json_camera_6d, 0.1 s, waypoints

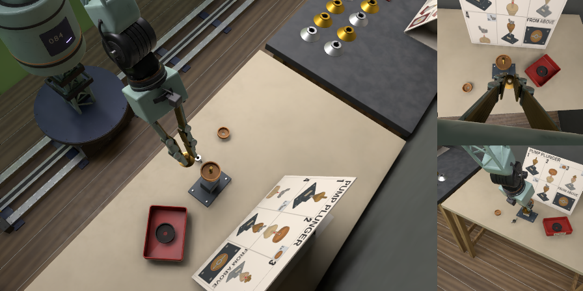R -90 20 962, 29 71 65, -74 59 -33, 21. Camera 1896, 5 -44 -90
{"arm": {"position": [-0.090, 0.020, 0.962], "rotation": [0.615, 0.381, -0.690, -0.735, 0.594, -0.326], "gripper": 0.021}}

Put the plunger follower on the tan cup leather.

{"arm": {"position": [-0.060, 0.017, 0.924], "rotation": [0.637, 0.358, -0.683, -0.711, 0.615, -0.340], "gripper": 0.000}}
